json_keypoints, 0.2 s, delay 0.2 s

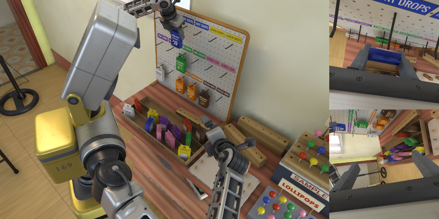R 405 -126 355, 23 85 -47, 26 -52 -81, 110. L 519 405 440, 39 17 -91, 40 -92 0, 55. Base. Camera 62 -569 1002, 26 66 -70, 92 -38 -1
{"right": {"points": [377.0, -227.9, 411.9, 387.6, -91.9, 408.4, 421.4, -159.4, 302.6]}, "left": {"points": [472.1, 384.7, 548.7, 533.8, 370.7, 440.2, 504.0, 439.0, 440.0]}, "base": [0.0, 0.0, 0.000]}

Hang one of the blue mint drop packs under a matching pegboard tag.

{"right": {"points": [377.3, -228.0, 411.8, 387.9, -92.0, 408.3, 421.6, -159.5, 302.5]}, "left": {"points": [487.2, 390.3, 542.9, 548.3, 377.9, 434.3, 519.8, 443.1, 434.2]}, "base": [-0.2, 0.0, 0.000]}
